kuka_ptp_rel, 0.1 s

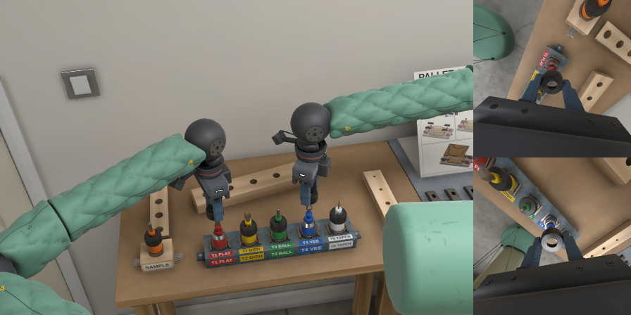R joints 104 39 -102 116 -83 82 -151, 673 -81 168, 1 0 -100, 73 -69 1, 41. L joints 93 44 -90 112 -88 91 -17, 714 143 163, 0 0 -100, 100 8 0, 41. Torso joints 616. Base. Camera -167 324 1041, 75 -21 -63, -32 -95 -7

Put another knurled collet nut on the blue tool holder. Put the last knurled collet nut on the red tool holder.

R: PTP_REL {A1 -0.12, A2 -0.13, A3 -0.02, A4 0.09, A5 -0.10, A6 -0.04, A7 -0.18}
R: GRIP(31.2)
L: GRIP(31.3)
